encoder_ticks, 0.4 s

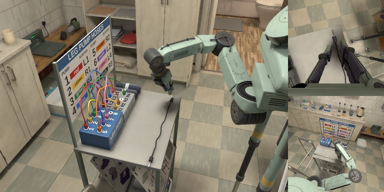R joints 75 113 -82 113 107 -113 -32, 579 -194 103, -26 -35 -90, -92 37 12, 21. Torso joints 598. Camera 479 859 858, 17 -78 -60, -98 -20 -1
2905,3334,1117,3337,3269,761,1686,21,598

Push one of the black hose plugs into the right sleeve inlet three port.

2926,3341,1045,3382,3201,790,1536,21,598
